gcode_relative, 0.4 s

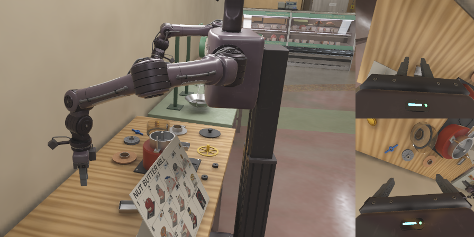R 422 -423 334, 25 38 -89, -49 84 22, 110. L 542 317 174, 0 0 -100, 25 -97 0, 30. Base. Camera 186 1230 780, 4 -93 -37, -100 -6 3

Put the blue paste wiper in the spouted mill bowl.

T1 G91 G1 X12.9 Y32.0 Z-59.4 A-2.4 B-3.6 C19.0 S110.0
